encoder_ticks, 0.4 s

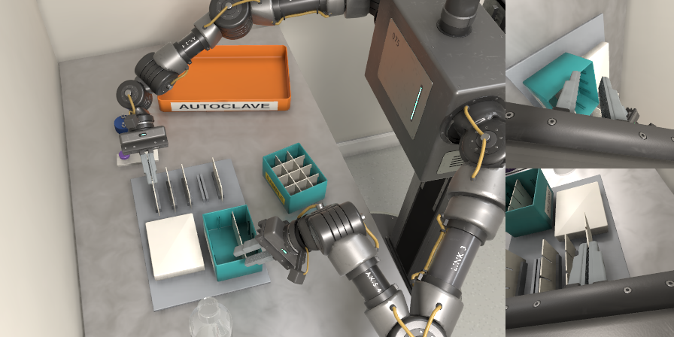R joints 84 14 -121 43 -4 57 -107, 700 -58 88, -3 84 -53, 100 4 0, 1. L joints 56 47 -55 135 -78 -54 36, 531 222 128, 74 -23 -63, 55 -34 76, 28. Torso joints 701. Camera 657 810 1174, -15 -61 -78, -97 23 0
3003,2210,672,2539,2007,2700,834,1,2680,2588,1421,3579,1163,1437,2455,28,701

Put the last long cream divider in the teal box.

3115,2255,692,2733,1965,2603,888,0,2680,2588,1421,3579,1162,1437,2456,28,701
